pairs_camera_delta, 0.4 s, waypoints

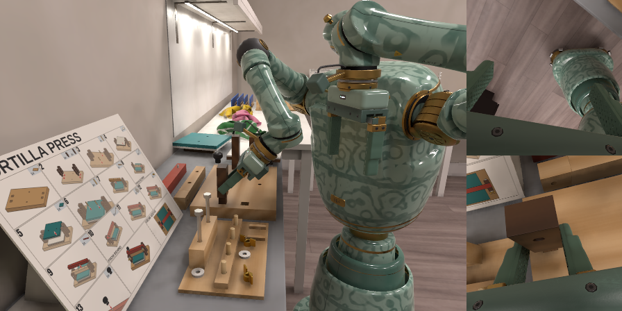R -21 77 853, -70 66 29, 13 -28 95, 35. L 207 3 588, 1 96 29, -22 -28 93, 110. Base. Camera 397, -1 -96 -29

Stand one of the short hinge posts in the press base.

R: position x=+1 y=+3 z=+1 rotation rx=+0.0 ry=+0.0 rz=-0.1 grip=-35 | L: position x=-8 y=+8 z=-4 rotation rx=+0.3 ry=-0.1 rz=+2.0 grip=-40 | base forward=+0 left=+0 turn_left=+0.0
